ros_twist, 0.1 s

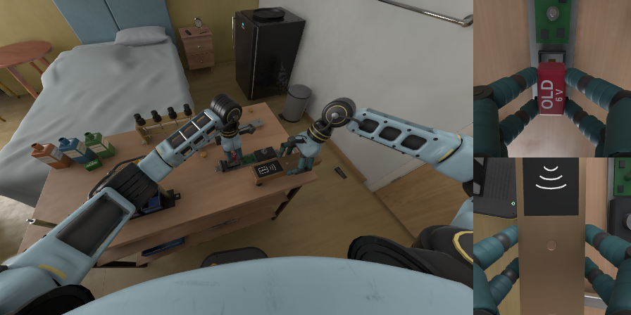R 396 -235 98, -7 37 -93, 98 18 0, 52, tips 18 -34 130, 19 34 131, -19 34 131, -19 -34 131. L 482 -44 67, 1 -5 -100, -98 -19 0, 20, tips 19 17 130, 19 -19 131, -19 -19 131, -19 17 131. Base. Camera 125 -12 567, 57 -8 -82, -14 -99 0

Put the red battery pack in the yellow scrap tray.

right_twist: {linear: {x: 0.000, y: 0.000, z: 0.000}, angular: {x: 0.00, y: 0.00, z: 0.00}}
right_gripper: {position: 0.037}
right_thumb: {thumb_x: 0.000, thumb_y: 0.000, thumb_z: 0.000}
right_index: {index_x: 0.000, index_y: 0.000, index_z: 0.000}
right_middle: {middle_x: 0.000, middle_y: 0.000, middle_z: 0.000}
right_ring: {ring_x: 0.000, ring_y: 0.000, ring_z: 0.000}
left_twist: {linear: {x: -0.003, y: 0.114, z: 0.032}, angular: {x: -0.16, y: -0.16, z: 0.64}}
left_gripper: {position: 0.005}
left_thumb: {thumb_x: 0.000, thumb_y: 0.000, thumb_z: 0.000}
left_index: {index_x: 0.000, index_y: 0.000, index_z: 0.000}
left_middle: {middle_x: 0.000, middle_y: 0.000, middle_z: 0.000}
left_ring: {ring_x: 0.000, ring_y: 0.000, ring_z: 0.000}
cmd_vel: {linear: {x: 0.000, y: 0.000}, angular: {z: 0.00}}
